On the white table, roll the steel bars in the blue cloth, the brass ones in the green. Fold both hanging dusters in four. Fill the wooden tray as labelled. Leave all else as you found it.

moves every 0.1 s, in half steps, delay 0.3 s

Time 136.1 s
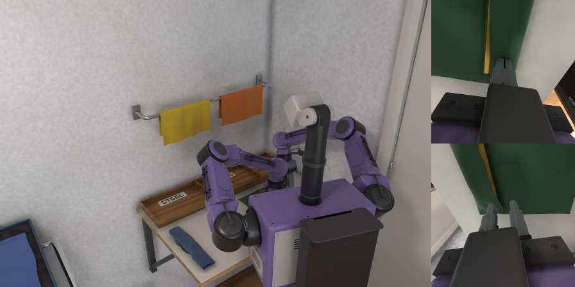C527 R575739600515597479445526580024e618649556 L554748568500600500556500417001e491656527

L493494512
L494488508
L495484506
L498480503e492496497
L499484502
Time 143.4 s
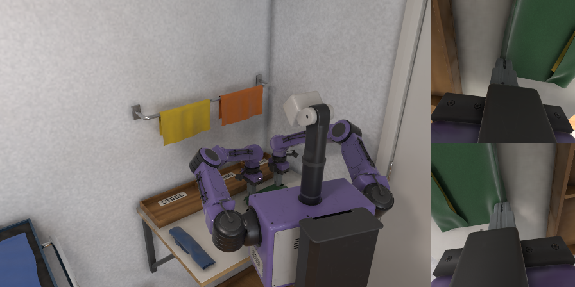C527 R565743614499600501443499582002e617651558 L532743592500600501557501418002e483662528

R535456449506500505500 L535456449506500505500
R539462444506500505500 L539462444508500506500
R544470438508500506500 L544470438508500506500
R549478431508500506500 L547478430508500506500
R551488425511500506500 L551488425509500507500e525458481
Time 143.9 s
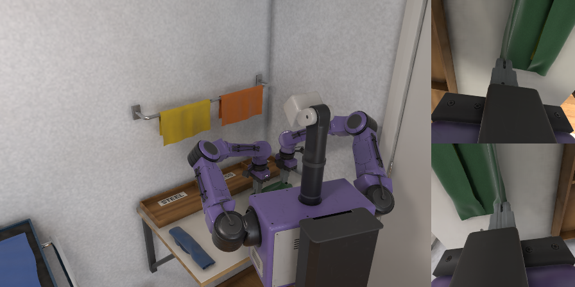C527 R572734605496600506444493582002e629640551 L539734582496600506557507418002e483652524

R552502424509500505500 L552502424509500507500
R552516427509500505500 L551516425509500507500
R546526435508500506500 L545526433508500506500
R540530442508500506500 L539530444508500506500
R531530453506500505500e531492473 L531530453506500505500
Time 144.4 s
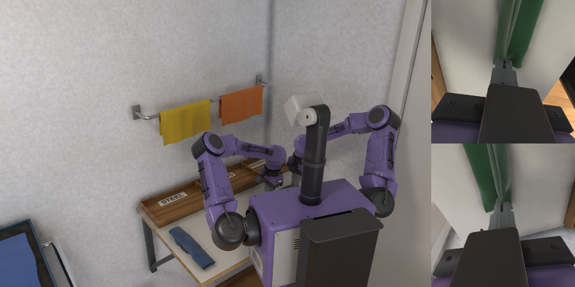C527 R582732590491599513444484582002e642632539 L549732568491599513556516419002e489643520

R525528461505500504500 L527528463506500505500
R522528469505500504500 L522528469505500504500e528500504
R518528474505500504500 L518528474505502504500
R514528478505500504500 L514528478
R512526481506500502500 L512528481503500502500
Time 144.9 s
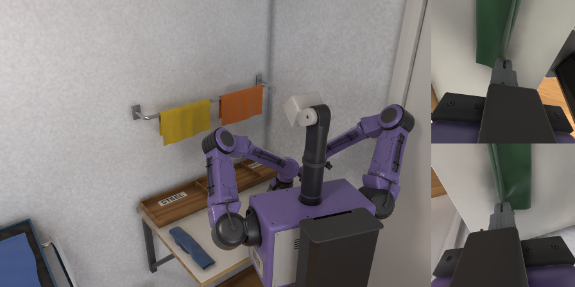C527 R589738580487598518445478581002e648630533 L556738557487597518555522420002e498640519

R510526487 L508526486503500502500
R507522491504500501500 L506522489503500502500
R505516494502500501500 L502514494
hold
hold
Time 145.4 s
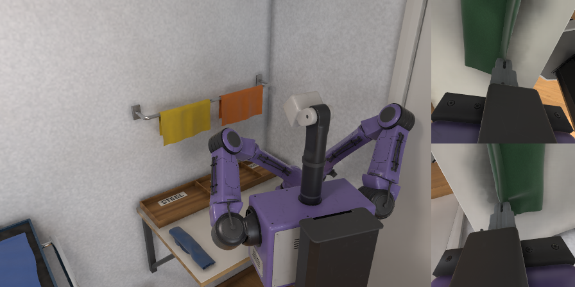C527 R591743577486597521445475580002e646628533 L558743554485597520555525420002e502641520

hold
R500508500 L501510498502500501500
R500518500 L501518498
R501526498 L501526498
R501526498 L500526500
R501518498 L500520500
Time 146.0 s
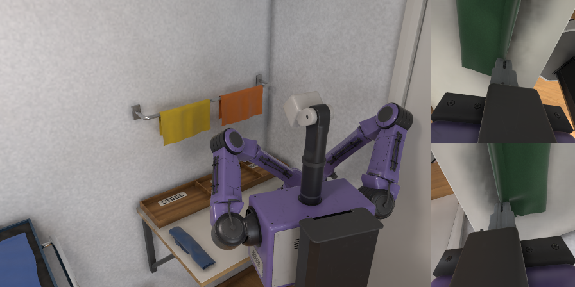C527 R592745576485597521445474580002e644628534 L559745554485597521554526420002e504641520

hold
hold
hold
R500500500500500500522 L500500500501500498522
hold
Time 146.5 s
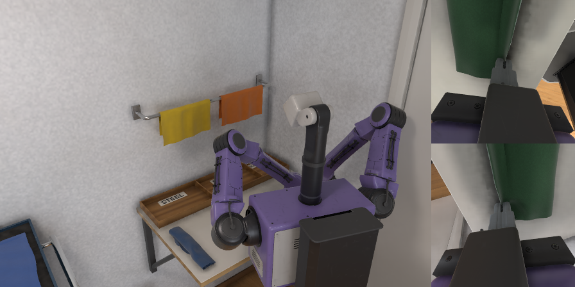C527 R592749576485597521445474580002e641628536 L559749554485597521554526420002e506643521

hold
L500498500500500500500
R500500497
R501500496 L502498497
R505498494 L503498492
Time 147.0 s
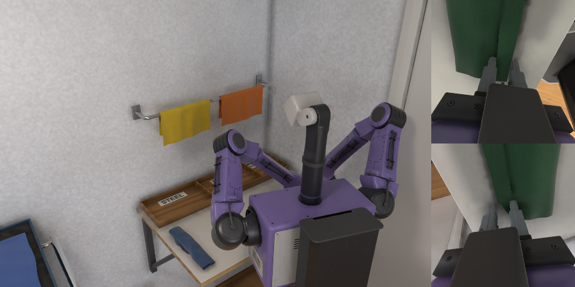C527 R592749576485597521446474580024e641628536 L559749554485597522555526420024e505642521

R506496492 L506498489
R507494491 L507496488
R507492491 L507492491e497500500
R506486492498500499500 L506486492498500499500e490498500
R505476494495500496500 L505476494495500496500
R503466492494500495500 L505466494494500495500
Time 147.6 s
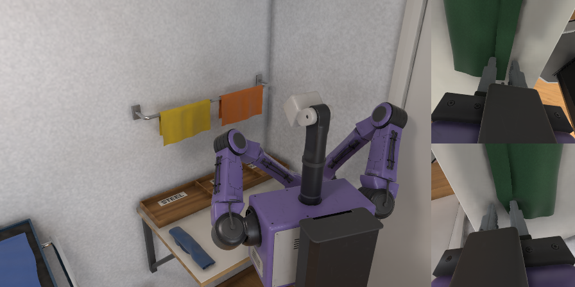C527 R593748575485597521445474580024e642627534 L560748552485597522555526420024e506642521

R502460494494500495500 L502460494492500497500
R501460496495500496500 L501458496494500498500
R500470497 L501470498
L500484500498500499500
hold
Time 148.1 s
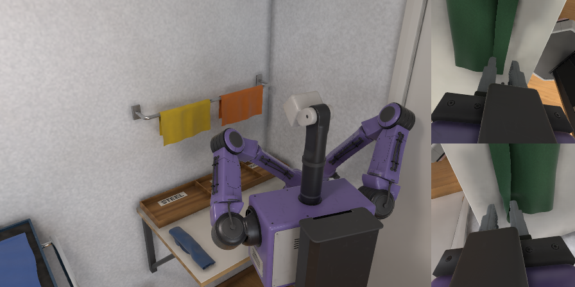C527 R594742573487597518445478580024e648627530 L561743551487597518555522419024e502640520

hold
hold
hold
R492496504497500498540 L478496493498500499500
R483494509495500496540 L456492488
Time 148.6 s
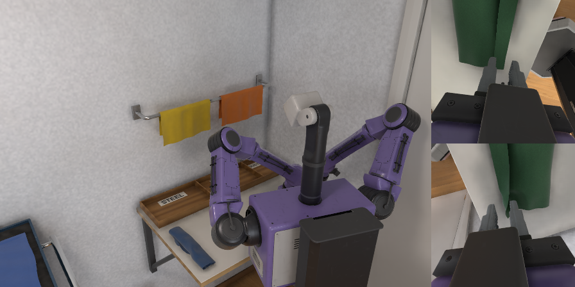C527 R594740573488598517445479581024e649627529 L561740551488598517555521419024e501639519

R473492512491500495540 L433486485497500498500e430488483
R466492511491500495519 L423482485495500496500
R461494510489500494500 L418480484
R460494512491500493500 L417478486494500498500
R459496511491500493500 L413474488494500498500e411494461
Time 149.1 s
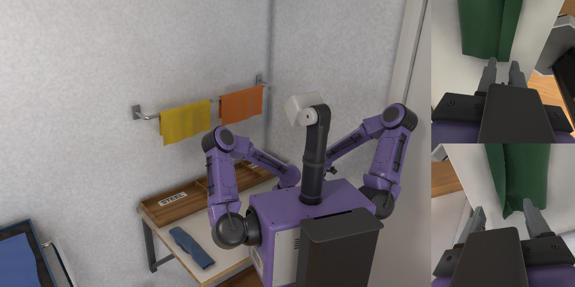C527 R590738575491599513444484582076e647628532 L550737548490598516555518419024e492637517

R456498511491500493500 L411470491494500498500e406500454
R451502510492500494500 L405466494e404502447
R446504511492500494500 L404462496496498499500
R445510508492500497500 L405458502
R447514506492500497500 L411456504
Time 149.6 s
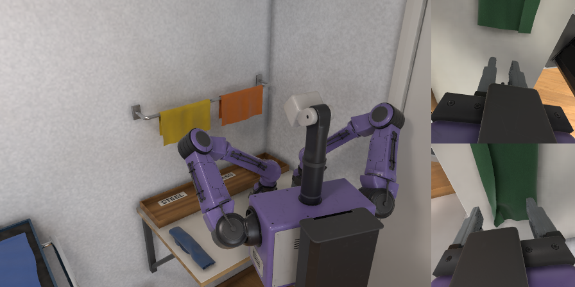C527 R582738577496600507444492582076e638630538 L534732546492599513556515418024e473636508

R451518505494500498500 L418456507
R453520504495500496500 L428458507e445510447
R459520501497500498500 L437462509
R463518502497500498500 L447466509
R474512500 L465476508
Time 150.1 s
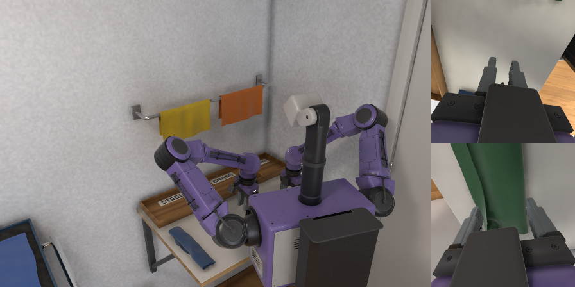C527 R570741578499600501444498583076e628633544 L515723547492599511556514418024e458637495

hold
L496496502
hold
hold
R500500500
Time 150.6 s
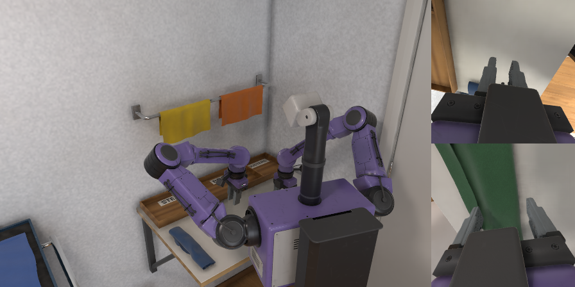C527 R566743578500600500444500583076e622635547 L509719548492599511556514419024e453638490

R500506500
R500516500
R500524500
R500528500
R500530500
R500530500
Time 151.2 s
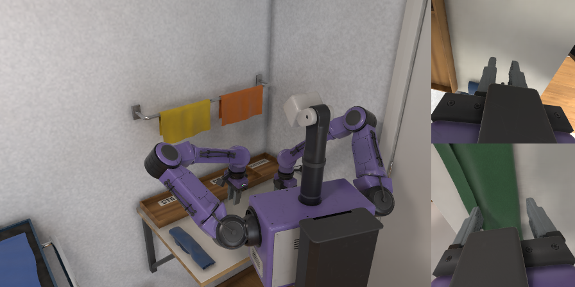C527 R566745578500600500444500583076e622636547 L509719548492599511556514419024e454638490

R502524501e497516513
hold
hold
hold
R498500499
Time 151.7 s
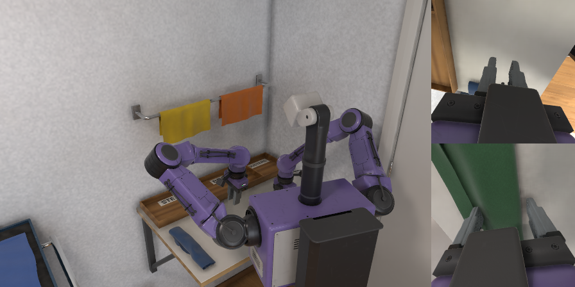C527 R566751579500600500444500583076e620638550 L509719548492599511556514419024e454638490

hold
R500500500500498500495
hold
R500500500500500500495
hold
R500500500500500500495
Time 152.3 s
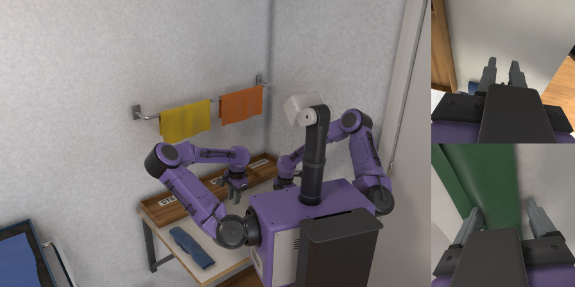C527 R566751579500600500443500582071e620639550 L509719548492599511556514419024e454638490

hold
R500500500500500500495
R500500500
R500500500500500500495
hold
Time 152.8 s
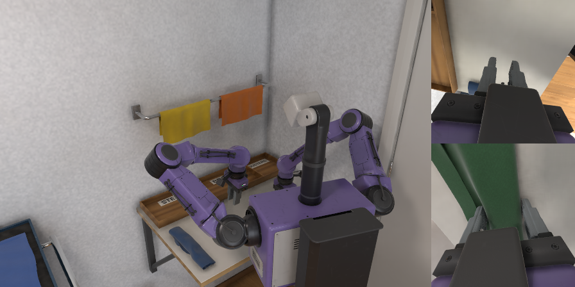C527 R566751579500600500443500582056e620639550 L509719548492599511556514419024e454638490

R500500500500500500495
hold
R500500500500500500495
hold
R500500500500500500495
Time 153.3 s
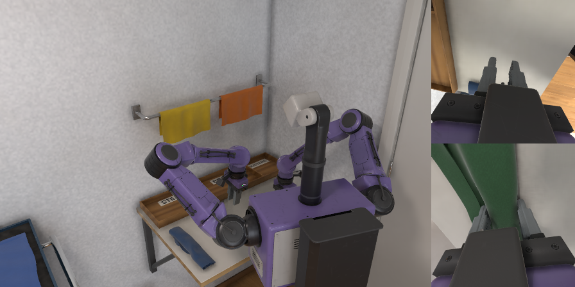C527 R566751579500600500443500582047e620639550 L509719548492599511556514419024e454638490

hold
R500500500500500500495
hold
hold
R500496500500500500492
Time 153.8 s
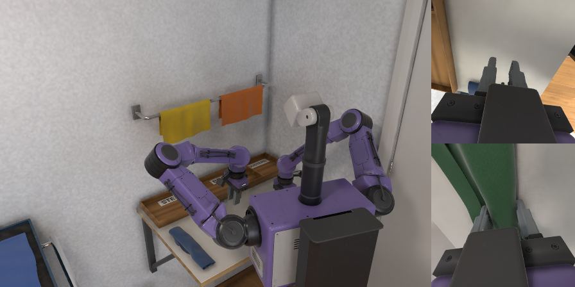C527 R566751579500600500443500582044e620639550 L509719548492599511556514419024e454638490

R500492500
R500488500
R500482500
R501476498500500500492
R500472497
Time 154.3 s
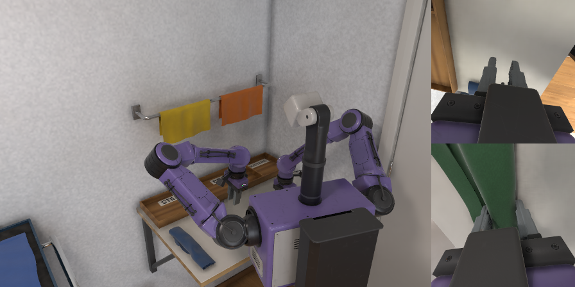C527 R566751579500600500443500582042e620638550 L509719548492599511556514419024e454638490

R500466497
R501462498
R501452498
R504448498
R504446498
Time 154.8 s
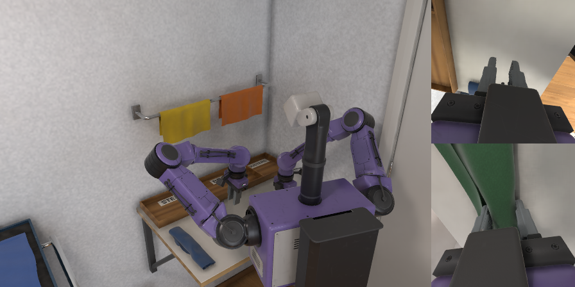C527 R566746579500600500443500582041e622636548 L509719548492599511556514419024e454638490

R504448498
R503452500
R503458500
R501470498
R501482498
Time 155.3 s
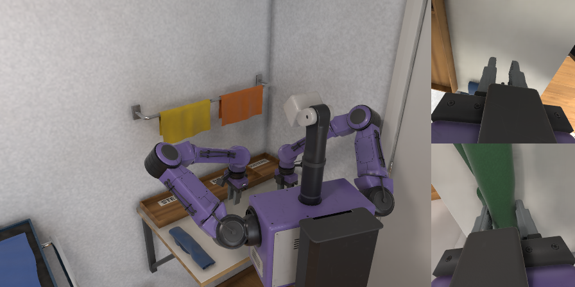C527 R567736578500600500443500582041e626632544 L509719548492599511556514419024e454638490

hold
hold
hold
hold
hold
